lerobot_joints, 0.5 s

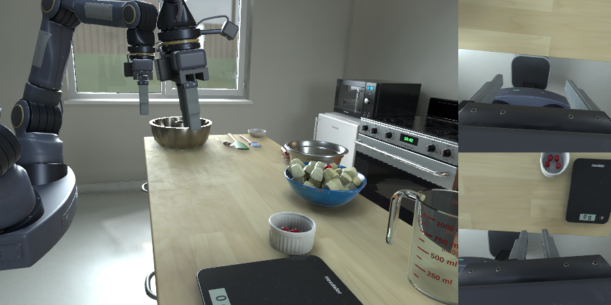R joints 17 8 13 80 -19 81 -13, 453 -349 238, 15 3 -99, 14 -99 -1, 24. L joints -47 26 -3 84 -13 84 46, 377 -21 218, 0 0 -100, 0 -100 0, 110. Torso joints 515. Camera 364 -919 344, 26 93 -27, 97 -26 3
{"right_j1.pos": 17.5, "right_j2.pos": 8.5, "right_j3.pos": 13.2, "right_j4.pos": 80.4, "right_j5.pos": -19.4, "right_j6.pos": 81.4, "right_j7.pos": -12.7, "right_grip.pos": 22, "left_j1.pos": -46.6, "left_j2.pos": 26.0, "left_j3.pos": -3.3, "left_j4.pos": 84.3, "left_j5.pos": -13.0, "left_j6.pos": 84.1, "left_j7.pos": 46.4, "left_grip.pos": 100, "t1.pos": 515.0}

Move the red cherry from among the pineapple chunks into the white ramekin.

{"right_j1.pos": 12.2, "right_j2.pos": 23.8, "right_j3.pos": 15.7, "right_j4.pos": 67.9, "right_j5.pos": -22.4, "right_j6.pos": 72.1, "right_j7.pos": -14.4, "right_grip.pos": 22, "left_j1.pos": -46.7, "left_j2.pos": 25.9, "left_j3.pos": -3.3, "left_j4.pos": 84.3, "left_j5.pos": -13.0, "left_j6.pos": 84.1, "left_j7.pos": 46.4, "left_grip.pos": 100, "t1.pos": 515.0}
